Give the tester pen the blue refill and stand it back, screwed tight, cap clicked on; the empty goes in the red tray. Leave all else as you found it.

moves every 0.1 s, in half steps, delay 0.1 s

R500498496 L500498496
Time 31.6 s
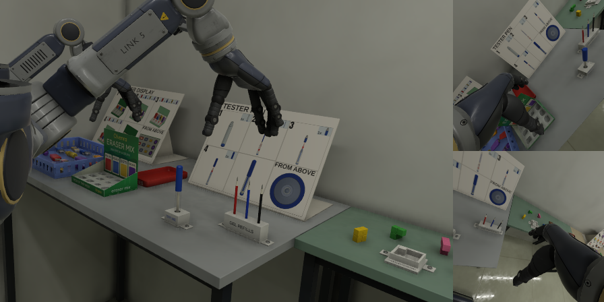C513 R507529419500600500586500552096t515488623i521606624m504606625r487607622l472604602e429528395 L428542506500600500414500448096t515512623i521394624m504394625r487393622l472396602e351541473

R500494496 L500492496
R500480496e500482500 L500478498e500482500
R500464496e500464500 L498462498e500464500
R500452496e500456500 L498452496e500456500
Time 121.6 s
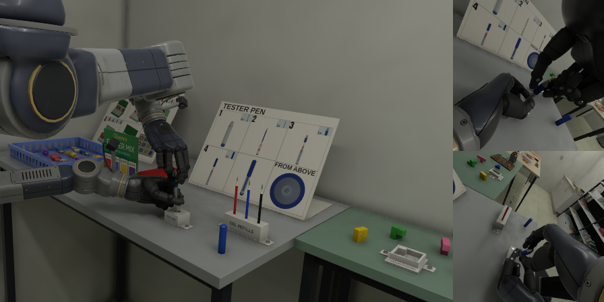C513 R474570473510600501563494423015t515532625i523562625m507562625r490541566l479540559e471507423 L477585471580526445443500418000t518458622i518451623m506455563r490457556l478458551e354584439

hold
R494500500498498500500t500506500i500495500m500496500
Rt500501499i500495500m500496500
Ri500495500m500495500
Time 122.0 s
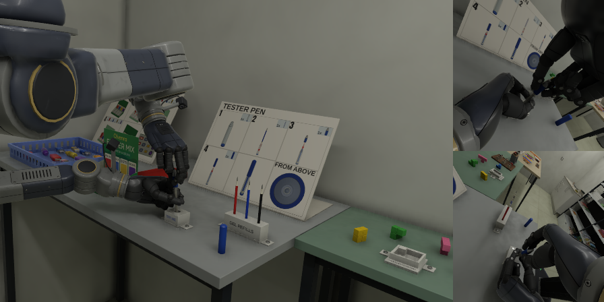C513 R474571473509600500564494424006t515536625i524557626m507558625r490541566l479540559e471507423 L477585471580526445443500418000t518458622i518451623m506455563r490457556l478458551e354584439

R496498498500490500500t500506498i500499499m500499499
R494498500496454500500t501514496i499497498m499497498r500500498l500500499e521476489
R494498500492414498500t502520493i498495497m499495496r500500497l500500497
R496498498490396499500i498493497m499493496e550454469
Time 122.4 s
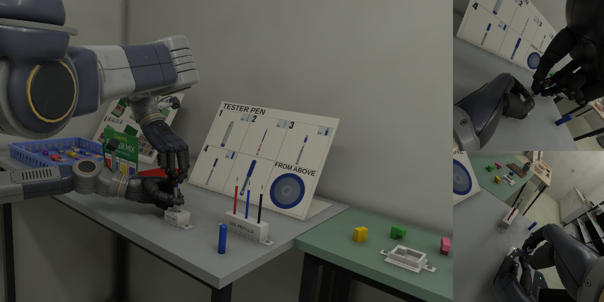C513 R473571474509600500581493441003t515538624i524556625m506557625r490541565l479540558e473505422 L477585471579526445443500418000t518458622i518451623m506455563r490457556l478458551e354584439

R496498498490394499500t501517494m500493497r500500497l501501498
R498498498490394499500r500500497l501501498e557452452
R498498498490392501500t500517494l501501498
R498498498490392499500r500500497l500500498e564460434
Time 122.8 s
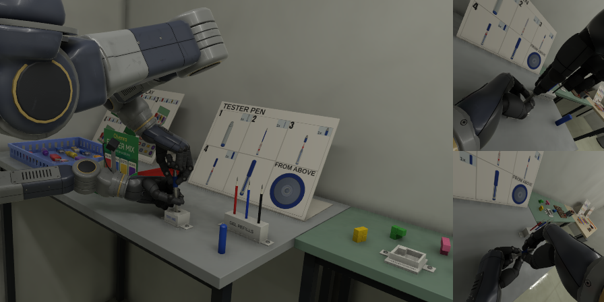C513 R473571473509600501596491528003t516538624i523556625m506557625r490541561l479541555e488492410 L477585471580526445443500418000t518458622i518451623m506455563r490457556l478458551e354584439

R498498498490392499500
R498498500488392499500r500501497l500500498e563472420
R498498500490396501500
R498498500492408500500e546492431
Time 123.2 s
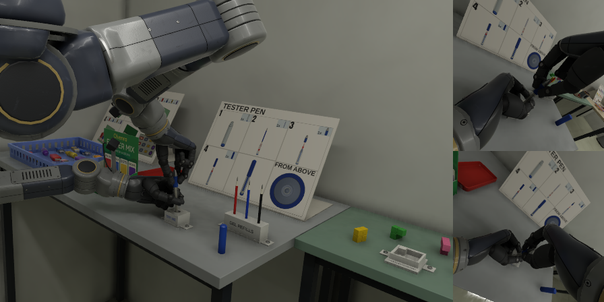C513 R473571473510600500546496589002t516539624i523556625m506557625r490541558l479541552e501487394 L477585471579526445443500418000t518458622i518451623m506455563r490457556l478458551e354584439

R498500500492420500500t499516494r499501498l500501499e527486448
R498500500492428500500
R498500502494434500500e522510469
R498500502496440502500
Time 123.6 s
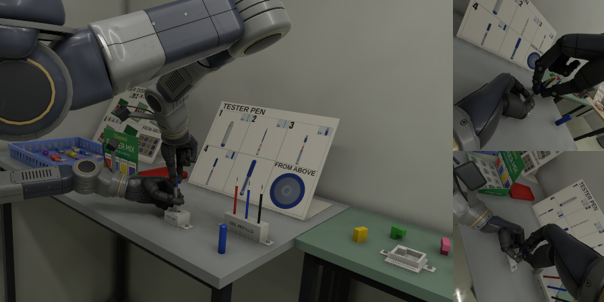C513 R474571472510600500491501600002t515540624i523556625m506558625r490542556l478542551e506485385 L477585471579526445443500418000t518458622i518451623m506455563r490457556l478458551e354584439

R496498502496442500500e535568476
R496498504494440500500e537606480
R496498504492432500500m499491495r500501500e526626492
R496498504494426500500e506626508
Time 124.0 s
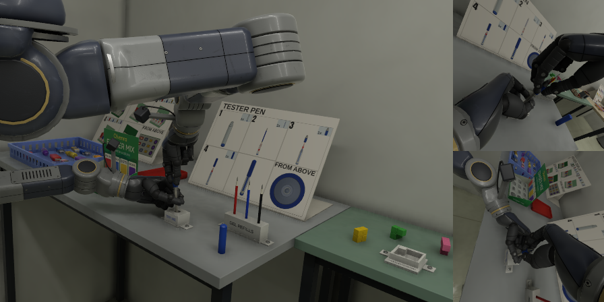C513 R474570472509600500448505585002t515539624i523556625m506558625r490542556l478542551e513505381 L477585471580526445443500418000t518458622i518452623m506455563r490457556l478458551e354584439

R496498504492418500500e486608531
R496500502490406499500
R494500502490396499500
R494500504490392499500
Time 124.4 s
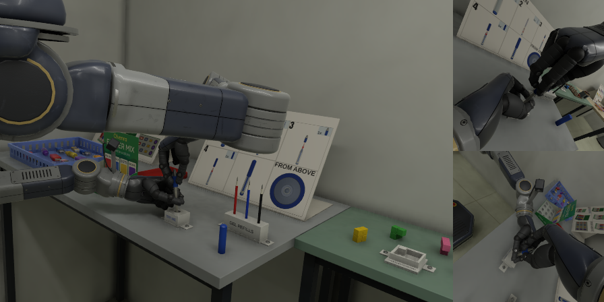C513 R474570473509600500409508542002t514540624i523556625m505557624r490543556l478542551e509519388 L477585471580526445443500418000t518458622i518451623m506455563r490457556l478458551e354584439

R494498502492412498500t500508497i499496498m500495498
R492498502494456498500t500501500i500499500m500499500
Rt500499500i500502500m500502500
Rt500499500i500503500m500503500
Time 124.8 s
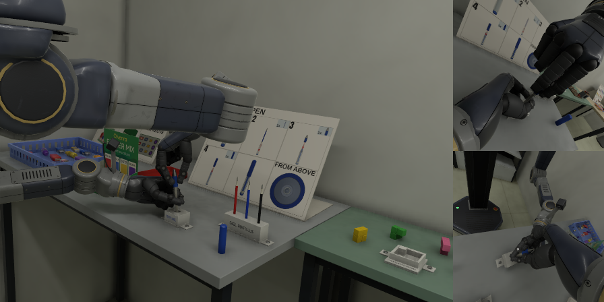C513 R474570473508600500401508493005t514537625i523556625m505558625r490543556l478542551e499519403 L477585471579526445443500418000t518458622i518451623m506455563r490457556l478458551e354584439

R496498500502522498500t500498499i500505500m500504500e517498481
R496500500506566498500m500503500
R496500500510596497500t500498499i500501500m500499500e561510414
R496498498510604499500t501497500i500500501m500499500r500498502l500499502
